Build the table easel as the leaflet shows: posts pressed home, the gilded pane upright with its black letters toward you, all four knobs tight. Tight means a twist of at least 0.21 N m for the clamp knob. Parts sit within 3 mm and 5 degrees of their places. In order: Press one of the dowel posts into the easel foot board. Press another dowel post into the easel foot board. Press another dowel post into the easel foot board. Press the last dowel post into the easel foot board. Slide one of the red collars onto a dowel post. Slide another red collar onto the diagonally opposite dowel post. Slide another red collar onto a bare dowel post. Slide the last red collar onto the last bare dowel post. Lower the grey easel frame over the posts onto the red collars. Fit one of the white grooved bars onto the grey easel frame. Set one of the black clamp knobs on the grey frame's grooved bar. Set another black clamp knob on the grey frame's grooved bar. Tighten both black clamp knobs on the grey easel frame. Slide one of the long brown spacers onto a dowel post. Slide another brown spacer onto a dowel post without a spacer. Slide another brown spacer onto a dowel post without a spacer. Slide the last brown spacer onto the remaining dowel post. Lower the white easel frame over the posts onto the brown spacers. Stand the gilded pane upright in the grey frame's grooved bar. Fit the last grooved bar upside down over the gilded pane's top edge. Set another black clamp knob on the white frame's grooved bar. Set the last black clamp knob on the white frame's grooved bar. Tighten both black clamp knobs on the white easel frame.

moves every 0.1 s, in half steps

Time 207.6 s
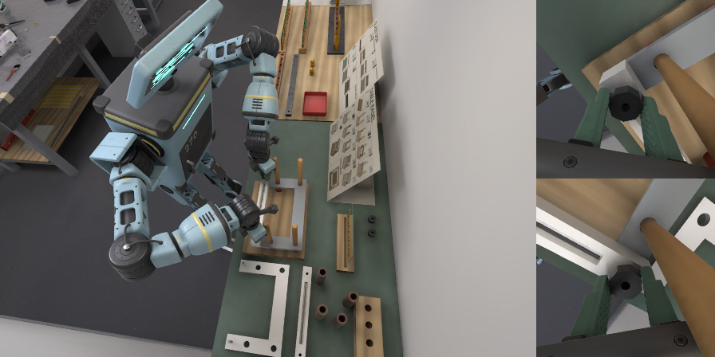C559 R468740335501600497563498423030e402671297 L474741397500600500562501422032e479641459

hold
R500502500500508500500 L500500500500508500500
R500502500500546500500e500496500 L500500500500546500500
R500502500500588500500 L500500500500586500500
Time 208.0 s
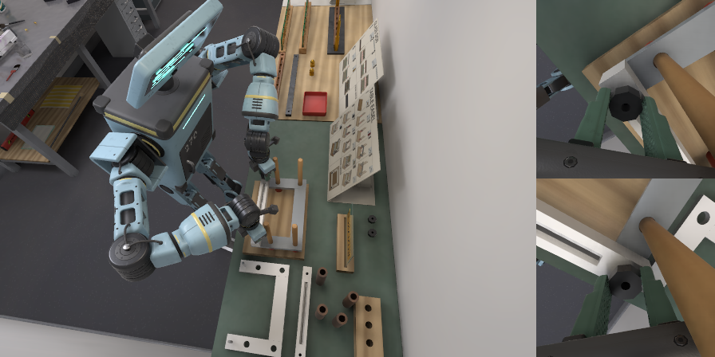C559 R468740335501600497555497417030e402670297 L474741397500600500554501416031e480642460

R500500500500606500500 L501500502500604500500e522524516
R500500500500610500500 L500500500500608500500
R500500500500610500500e500496500 L500500500500608500500
R500500500500608500500 L500500500500608500500
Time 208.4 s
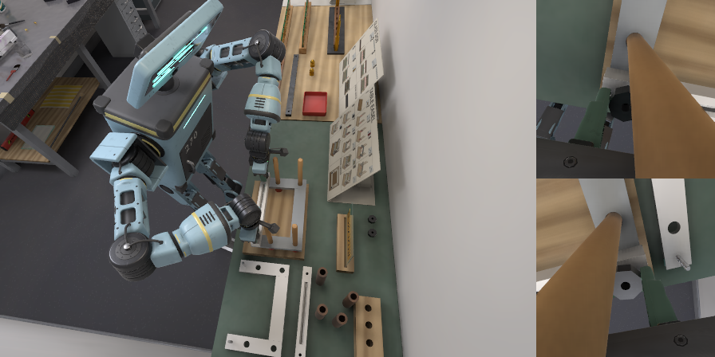C559 R468740335500600497477497403030e402670297 L474741397499600501477500403031e485648463

R500500500500608500500e501492502 L500500500500608500500
R502500499500594500514 L500500500500594500515
R502500499500518500510 L500500500500518500509
R500502500500436500500 L500500500500436500500
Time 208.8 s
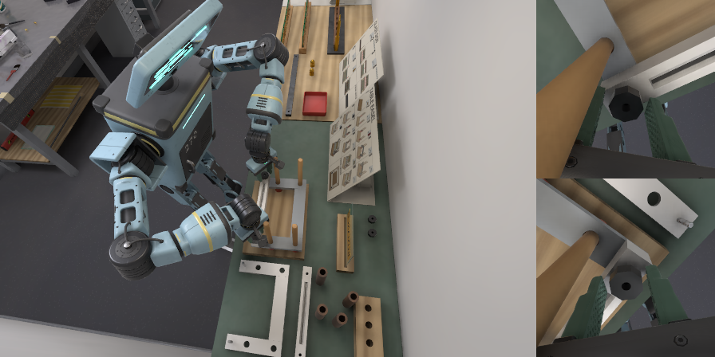C559 R468740335500600497431498428042e402669297 L474741397499600501430500428040e487652465

R498500499500398500500 L500500500500398500500e484472488
R498500501500390500500e498498499 L500500500500392500500
R500500500500392500500 L500500500500392500500
R502498499500392500500 L500498500500392500500
